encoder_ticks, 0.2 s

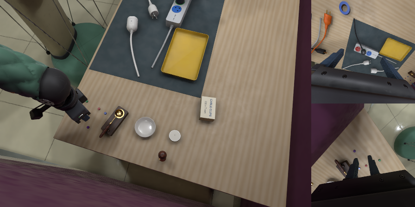R joints -7 128 -35 117 117 -40 129, 475 -697 55, -1 0 -100, -82 58 1, 28. L joints 94 14 -78 83 -88 103 -111, 813 -108 280, 0 0 -100, 0 -100 0, 110. Torso joints 577. Camera 774 -863 691, -9 36 -93, 98 18 -3
1970,3505,1645,3379,3383,1594,3514,28,3119,2206,1160,2987,1049,3223,789,110,577

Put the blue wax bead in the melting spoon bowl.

1925,3531,1670,3376,3419,1623,3682,28,3119,2206,1160,2987,1049,3223,789,110,577
